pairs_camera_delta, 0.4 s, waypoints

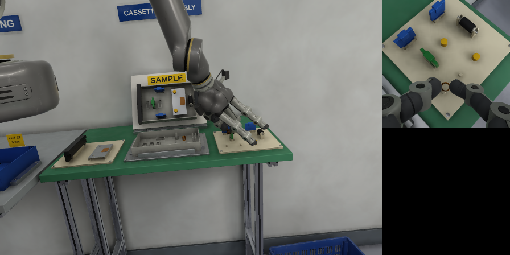R 116 -2 859, 44 66 61, 69 18 -70, 10, tips 0 -19 176, 30 116 165, 0 15 178, -30 110 168. Base. Camera 338, -8 -95 -31

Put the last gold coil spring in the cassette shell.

position x=-111 y=+6 z=+23 rotation rx=-0.9 ry=-11.1 rz=-3.4 grip=-10 thumb thumb_x=+0 thumb_y=+2 thumb_z=-1 index index_x=+0 index_y=+0 index_z=+0 middle middle_x=+0 middle_y=-3 middle_z=-2 ring ring_x=+0 ring_y=+0 ring_z=+0 | base forward=+0 left=+0 turn_left=+0.0
